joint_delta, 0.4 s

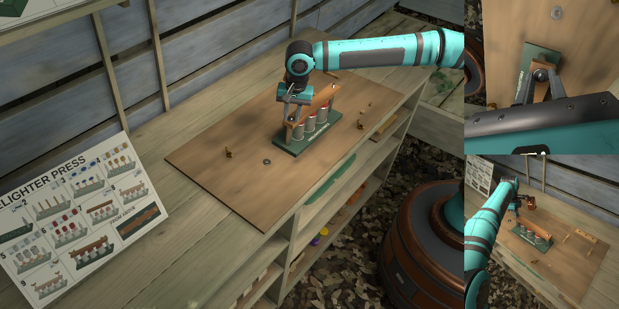R joints -18 15 85 0 81 95, 769 234 154, 0 0 -100, 97 22 0, 26. Camera 513 1213 960, 31 -64 -70, -90 -44 0

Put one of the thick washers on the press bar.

R499501489499511496514
